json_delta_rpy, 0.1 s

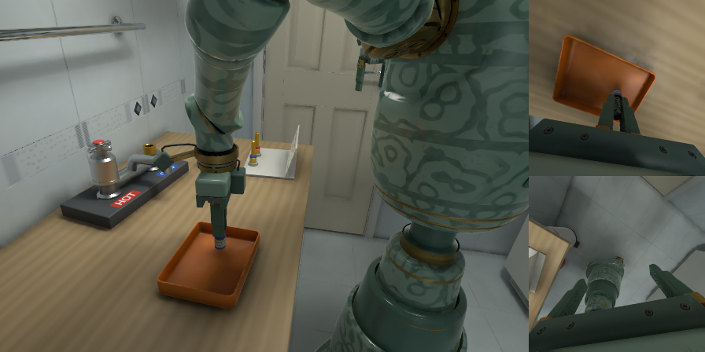R 414 -231 204, 0 0 -100, 0 -100 0, 110. L 158 479 65, 0 0 -100, 78 -63 0, 11. Base. Camera -266 698 409, 72 -53 -45, -58 -81 3

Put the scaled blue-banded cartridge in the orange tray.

{"left": {"position": {"x": 0.4, "y": -0.5, "z": -3.2}, "grip": 0.00}}
